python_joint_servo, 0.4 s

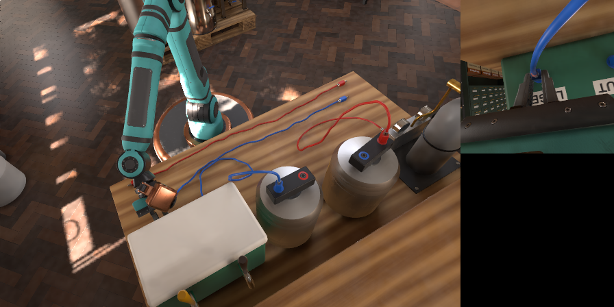R joints 43 1 123 76 33 -100, 635 -373 69, 81 -3 -58, 3 100 0, 16. Camera 1039 -292 893, -53 22 -82, 50 86 -10
arm.servo_j([0.752, 0.020, 2.151, 1.327, 0.584, -1.751])
arm.gripper.move(0.016)

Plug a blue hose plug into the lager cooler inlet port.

arm.servo_j([0.722, 0.051, 2.120, 1.337, 0.560, -1.743])
arm.gripper.move(0.000)
